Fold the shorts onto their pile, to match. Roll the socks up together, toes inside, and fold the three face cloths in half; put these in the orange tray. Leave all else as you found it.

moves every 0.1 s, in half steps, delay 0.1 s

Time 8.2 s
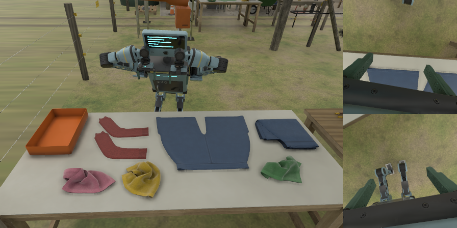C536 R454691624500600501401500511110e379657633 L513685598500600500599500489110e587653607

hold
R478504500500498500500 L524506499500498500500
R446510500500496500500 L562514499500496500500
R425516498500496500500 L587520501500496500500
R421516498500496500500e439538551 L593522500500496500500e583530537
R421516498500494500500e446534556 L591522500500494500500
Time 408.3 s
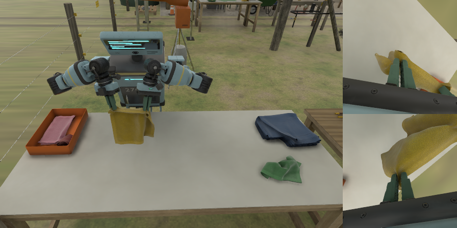C536 R429655471521595477591472468008e351637505 L468654471484594471410474465005e542636512

R483484515498490508500 L511488525506494498500e506488506
R488494501500498506500
hold
hold
hold
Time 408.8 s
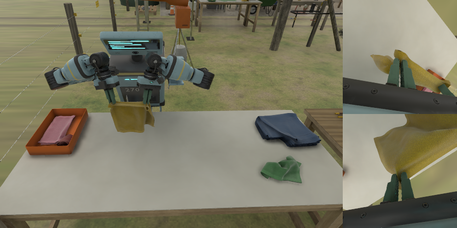C536 R427651476520595475594475479008e349633507 L468651478482595474412472461005e544633513

hold
hold
hold
hold
hold
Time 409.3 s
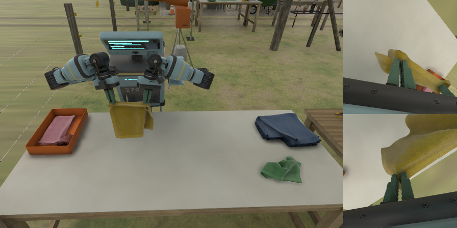C536 R427651476520595475594475479008e349633507 L468651478482595474412472461005e544633513

hold
hold
hold
hold
hold
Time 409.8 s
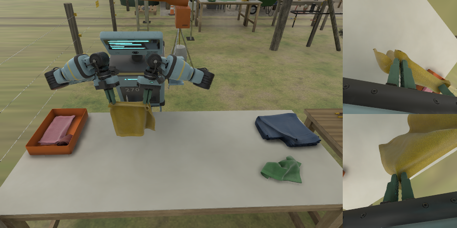C536 R427651476520595475594475479008e349633507 L468651478482595474412472461005e544633513

hold
hold
hold
hold
hold
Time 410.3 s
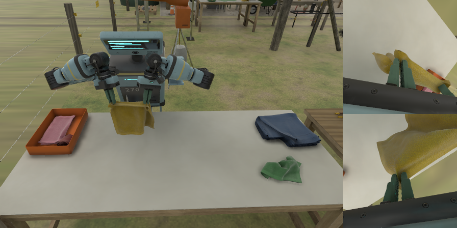C536 R427651476520595475594475479008e349633507 L468651478482595474412472461005e544633513

hold
hold
hold
hold
hold
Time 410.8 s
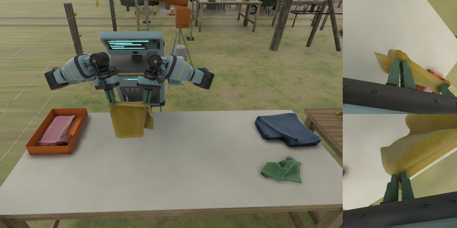C536 R427651476520595475594475479008e349633507 L468651478482595474412472461005e544633513

hold
hold
hold
hold
hold
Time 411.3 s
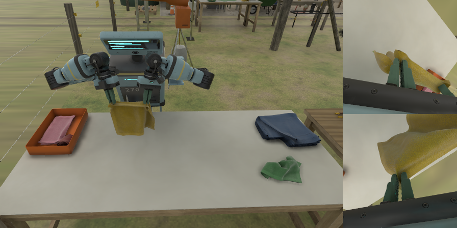C536 R427651476520595475594475479008e349633507 L468651478482595474412472461005e544633513

hold
hold
hold
hold
hold
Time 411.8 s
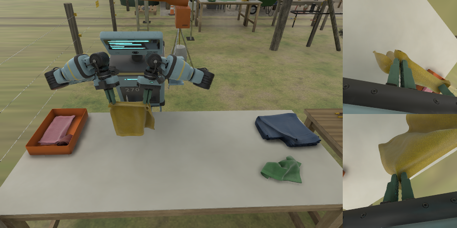C536 R427651476520595475594475479008e349633507 L468651478482595474412472461005e544633513

hold
hold
hold
hold
hold
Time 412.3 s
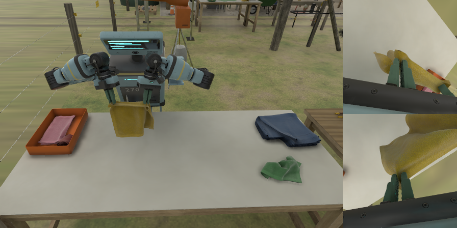C536 R427651476520595475594475479008e349633507 L468651478482595474412472461005e544633513

hold
hold
hold
hold
hold
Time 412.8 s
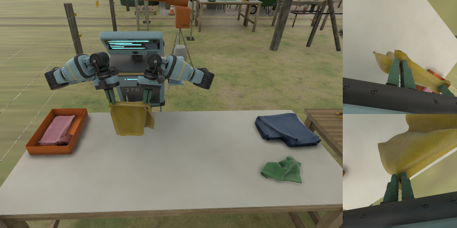C536 R427651476520595475594475479008e349633507 L468651478482595474412472461005e544633513

hold
hold
hold
hold
hold
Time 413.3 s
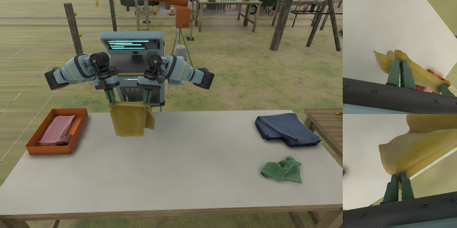C536 R427651476520595475594475479008e349633507 L468651478482595474412472461005e544633513

hold
hold
hold
hold
hold
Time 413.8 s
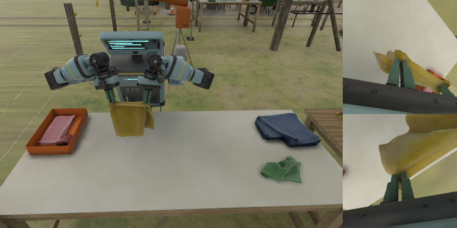C536 R427651476520595475594475479008e349633507 L468651478482595474412472461005e544633513

hold
hold
hold
hold
hold
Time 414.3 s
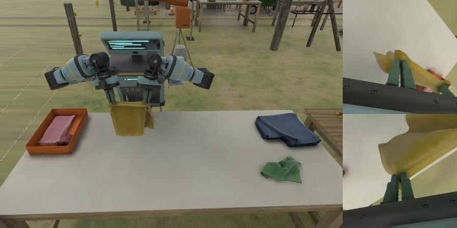C536 R427651476520595475594475479008e349633507 L468651478482595474412472461005e544633513

R490508530508500504500 L508510531508496496500e511484511
R490518564516500505500 L503520562514496497500e517480515
R492522578518502505500 L502522576516498497500e513488511
R494522576518502505500 L500522578518498497500
R494522576518500503500 L500524576520498497500
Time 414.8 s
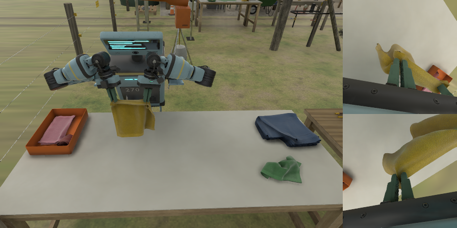C536 R427655489519597485595478477007e347634507 L467654491482597483412476458005e547631516

R496522576520500503500 L498524576520500497500
R498522578520500503500 L496524578520500497500
R498522572518500503500e496502502 L496524572518498499500
R498524540e496504502 L498526542512500499500
R500528506e494512500 L502530508
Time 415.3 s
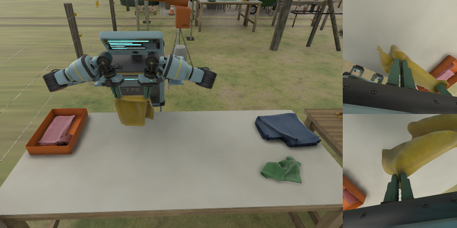C536 R427661509518598500595483474007e345636508 L465661510482598498412483455005e548634515

R501530488 L503534490
R501530484 L503534484
R499532474 L503534474e506518498
R500534460502500500500 L504534460e506516498
R503534452 L505536454
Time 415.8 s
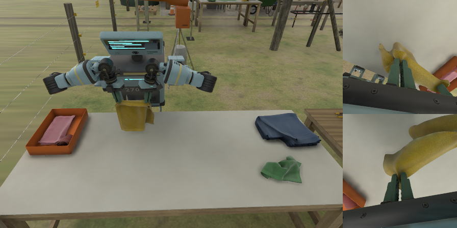C536 R427669506517598500595483473007e344641507 L465669507482598499412484455005e549639514

R503536450 L505538452
R503534452 L505536452
R501534454 L505538454
R501538454498500502500 L504542456498498498500
R500544456496500502500 L504546458496498498500
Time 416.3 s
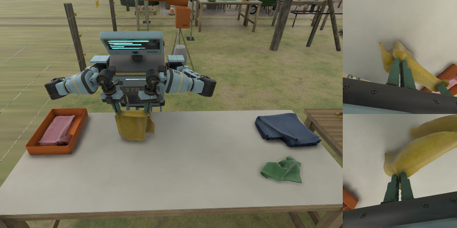C536 R427680492517598501595483473007e345649506 L466680494482598500412484455005e548647513

R502544458494500500500 L506546460494500498500
R500544458494500500500e498518500 L506546460494500498500
R500546458494500500500e504516498 L504546460
R500544458 L504548460496498500500
R500544458494500502500 L506548458494500498500
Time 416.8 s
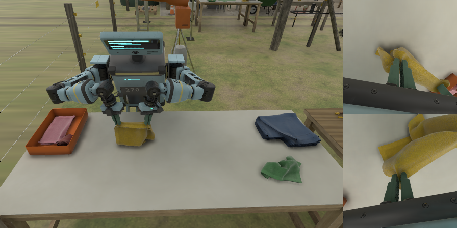C536 R428693482518598497595482474007e346655505 L466692483482598496412482455005e548654512

R500544458494500502500 L506546460494500498500
R500546458494500500500 L506548460494498498500
R498546456 L504548458494498498500
R499548454494502502500 L504550456494500498500
R501550452494502502500 L507552454494500498500
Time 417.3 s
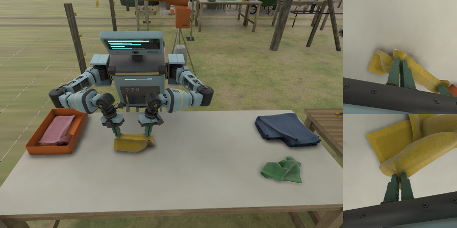C536 R428704472518598494595481475007e347660505 L467703474483598491412480456005e546659512

R501552450494500500500 L509554454494498498500
R499550450492500500500 L507552452494498498500
R499550450492500502500e512512497 L507554452494500498500
R499550450494500502500e518514495 L507554452494500498500
R499550450494502502500e520520495 L507554452494498498500
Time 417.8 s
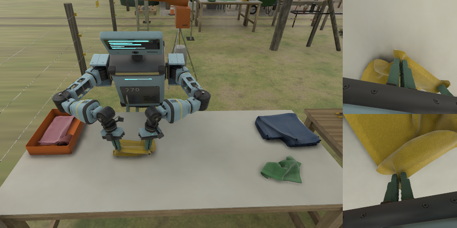C536 R429718460518598488595479476007e351666504 L467717462483598486412479457005e543666511

R499550454494502502500 L508550456492498498500
R498530470 L508532472
R497510486
R494500496498500500500 L504502498
hold
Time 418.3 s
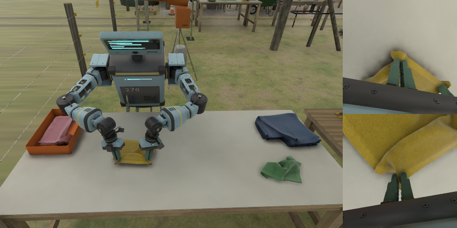C536 R430727452518597485595479477007e355670503 L468727453483597482412477458005e539670510

hold
R496502494 L512502497500500500513
R496506492 L518500495500500500530
R494508492 L518500495
R498506494 L512498497500500498514
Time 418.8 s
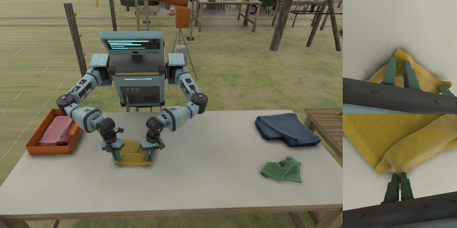C536 R429728451518597484595479477006e355671503 L470727453483597482412477458031e541670511

R494504492500506500500 L519498491
R493502488502514498500 L527498485
R491502485502516498500 L531498484
R491502485502514498500 L529494486502498500500
R494502492502510498500 L520472503508490502500
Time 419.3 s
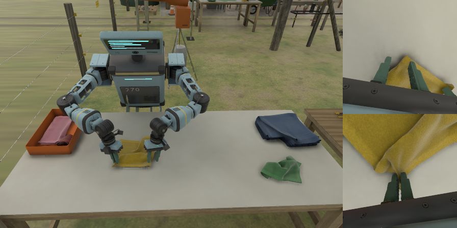C536 R427729448518597484593478469006e355671503 L476726450484597482412478458038e543670511

L513448525512480505497
R500500500 L508436534514476505500
L506440538516476503494
L495466552514472503500e516480505
L484494567512470503495
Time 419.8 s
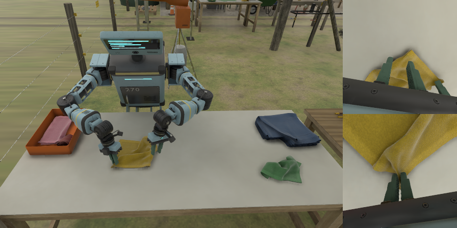C536 R426729447518597484591478465006e355672503 L479714456483598490421480442031e547665513

L478510577512470503500
L478510577512468503496
L478510575510468503500
L476510575510468503495
L476510577512470503500e506506504
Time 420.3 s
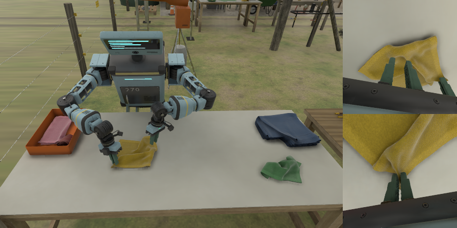C536 R426730447518597484591478465006e355672503 L474714476484598494443486419022e552666515

L478508575512470503495
L478508575512468503500
L478508571510470503500
L486504543506482500500
L495502514
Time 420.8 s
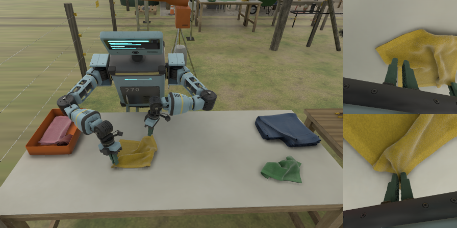C536 R426729447518597484591478465006e355672503 L468717498483598499470493405012e553669517

L500500500502500500500
L500500500
L500504500
L500522506
L499540512
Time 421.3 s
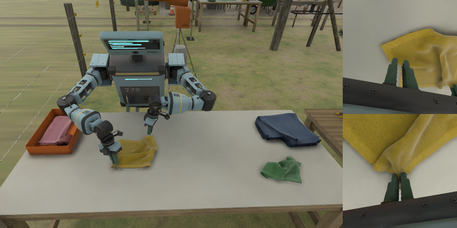C536 R426729447518597484591478465006e355672503 L468717498483598499471494404012e552670517

L499548514
L499548514
L499548514e500518506
L499544512
L502528508
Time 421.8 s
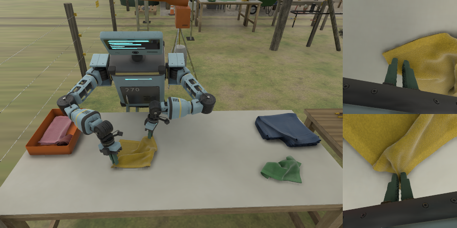C536 R426729447518597484591478465006e355672503 L467731502483599500471494404012e553677519

hold
hold
L500502500
L502502500
R500500496500502500500 L510502499
R502500492500504498500 L520502495
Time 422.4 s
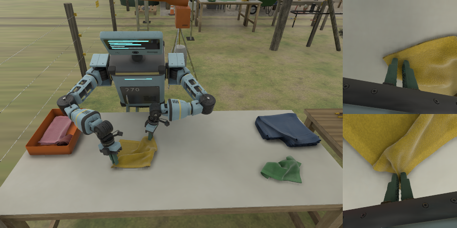C536 R426730447518597484591478465006e355672503 L468733503483598499471494404012e554677519

R505498490500504498500 L526502493
R505500488500504500500 L526502495
R503500488502504500500 L526502495
R505500490502504498500 L524502495
R505500490500504498500 L524502495
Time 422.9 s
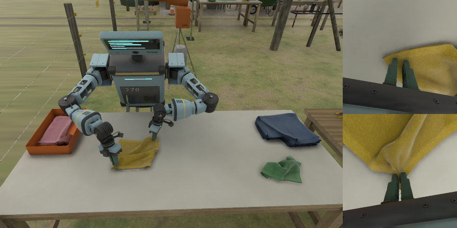C536 R427729444518597484589477461006e357672502 L474733501482598499471494404012e558676522

R505500490500504500500 L526502495
R503500490500506500500 L526502495
R503500490 L524502495
R502500494500502500500 L516502497
hold
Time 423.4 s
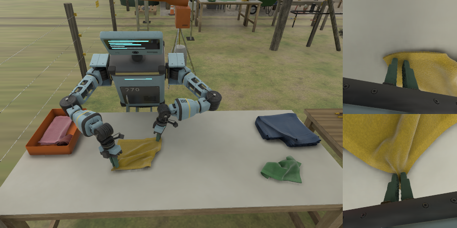C536 R428730442518597484588477458006e360672502 L480733500482598499471494404012e563675526

hold
hold
L502478492500500500504
L505454486500500500508
L505444482
L503448480500502498503
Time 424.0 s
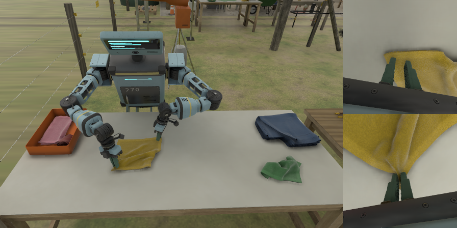C536 R428729442518597484588477458006e360672501 L481726498482598499471494404020e564672525

L498462468498514496500
L491480453494524492504
L489490445493530490500e464480468
L489492445493532490503e464480470
L489490447492530492500e461484472
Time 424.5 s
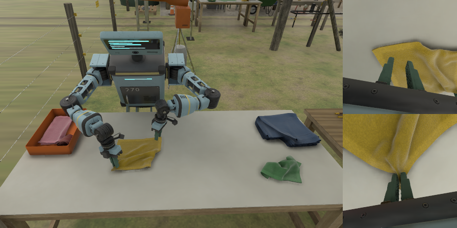C536 R428729442518597484588477458006e360672501 L480719488487599499457493410027e558667520

L489490447492530492503
L489490445493530490500
L489490445493530490503
L491492445493530490500
L491490445492530492503
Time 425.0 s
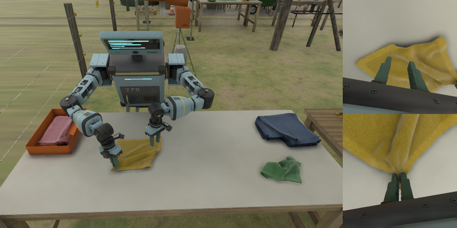C536 R428729442518597484588477458006e360672501 L477717474495600495432493427036e548664513

L489490445492532492500
L489490445493532490503
L489490445493530490500
L489490445493530490503
L489490445493530490500
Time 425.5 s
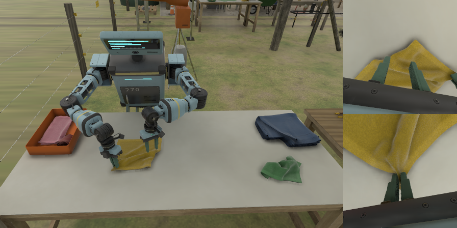C536 R428729442518597484588477458006e360672501 L474714457503599488412497454045e535660507

L489490447492528492500e463482488
L492494467494518496500
hold
hold
L502498500
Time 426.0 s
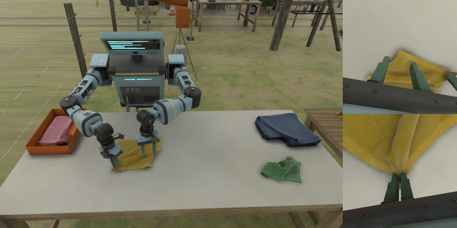C536 R428729442518597484588477458006e360672501 L471712448505599484405500469045e529657505

R498500500500502500500
R484500503502506498500
R470500506502510498500
R462500508502514498500
R462500508504514498500e467496512
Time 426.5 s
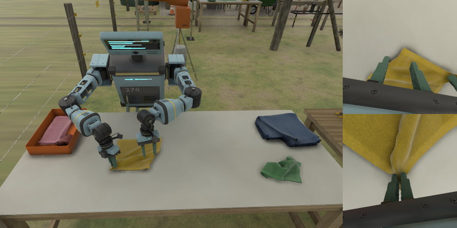C536 R424729443518597484585477453006e355672503 L472712448505599484405500469045e530657506

R462502508504514496500e467494512
R464500506502514496500
R464500508502512498500
R464500508502512498500
R462500506502514498500
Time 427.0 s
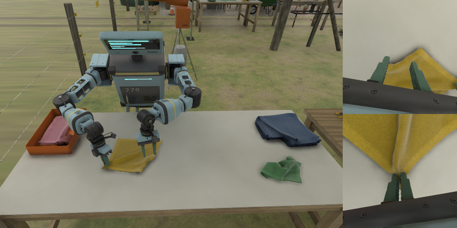C536 R413729445518597484578476442006e346672507 L472712448505599484405500469045e530657506

R466500506502512498500
R480500505502508498500
R492500502
hold
hold
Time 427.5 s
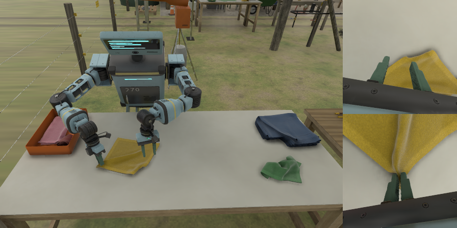C536 R408729446518597484572476436006e342672509 L472712448505599484405500469045e530657506

L482510503504488502500
L464518508510476505497
L457522510512472505500
L460520508510472507500
L460520508510472507500
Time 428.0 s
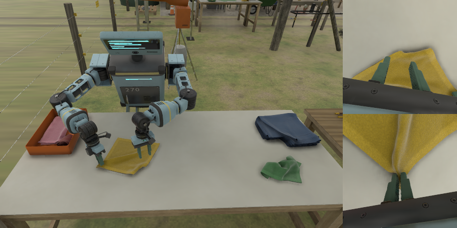C536 R407729446518597484573476436006e342672509 L463716450504600492413499451042e521660504

L459520510510472507500
L457520510510472507500
L460522508508474504500
L474536507506484502500
L488550503
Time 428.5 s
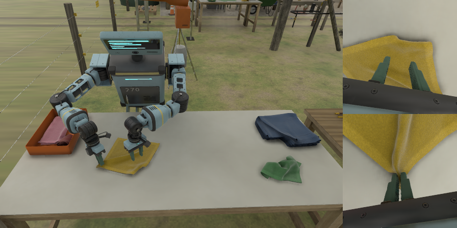C536 R408729446518597484573476436006e342672509 L453722452500600500426500432042e512664504

L494556502
L494552502
L496532502
hold
L500502500500500500497
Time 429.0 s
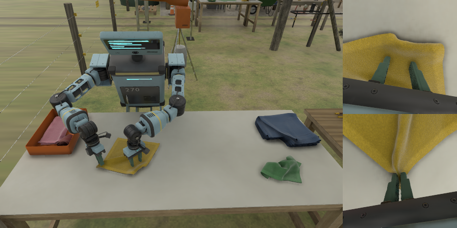C536 R408729446518597484573476436006e342672509 L452733453500600500427500432042e509671505

L500502500
hold
hold
L500502500500500500492
hold
hold
